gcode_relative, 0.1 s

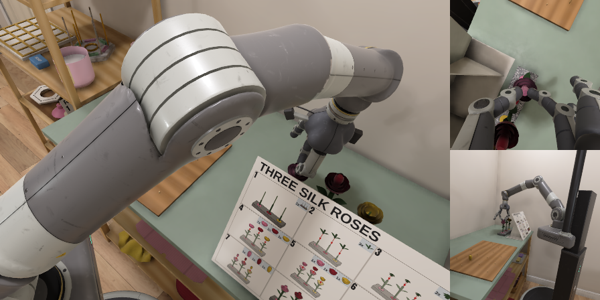R 661 81 185, -15 15 -98, 65 76 2, 7, tips 0 -17 175, 30 96 176, 0 14 177, -30 101 174. Camera 268 -271 764, 31 60 -74, 91 -42 3

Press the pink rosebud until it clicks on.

G91 G1 X0.1 Y0.0 Z2.9 A0.0 B0.0 C0.0 S0.0
M100 (thumb) 0.0 -4.2 2.2
M100 (index) 0.0 -2.0 1.2
M100 (middle) 0.0 6.0 3.7
M100 (ring) 0.0 -1.1 0.2
